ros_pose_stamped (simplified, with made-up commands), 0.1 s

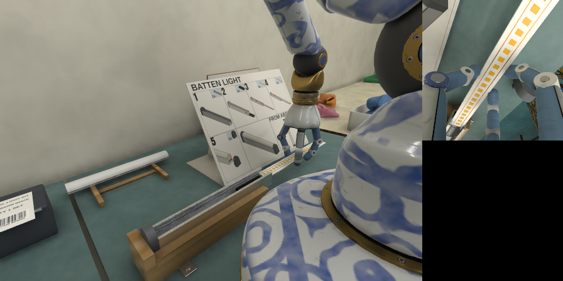R 103 -360 62, 2 1 -100, -77 64 -1, 38, tips 0 -27 147, 23 14 146, -24 14 147. Base. Camera 218 228 351, 19 -90 -38, -98 -19 -5
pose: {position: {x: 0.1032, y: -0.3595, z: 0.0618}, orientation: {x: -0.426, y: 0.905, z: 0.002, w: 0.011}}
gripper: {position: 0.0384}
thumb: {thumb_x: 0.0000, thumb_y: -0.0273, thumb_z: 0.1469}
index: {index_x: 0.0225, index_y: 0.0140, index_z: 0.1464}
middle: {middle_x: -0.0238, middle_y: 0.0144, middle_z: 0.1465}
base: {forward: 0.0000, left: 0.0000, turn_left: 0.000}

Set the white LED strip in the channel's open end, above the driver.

pose: {position: {x: 0.1119, y: -0.3481, z: 0.0626}, orientation: {x: -0.426, y: 0.905, z: 0.002, w: 0.011}}
gripper: {position: 0.0231}
thumb: {thumb_x: 0.0000, thumb_y: -0.0229, thumb_z: 0.1456}
index: {index_x: 0.0209, index_y: 0.0117, index_z: 0.1454}
middle: {middle_x: -0.0217, middle_y: 0.0125, middle_z: 0.1457}
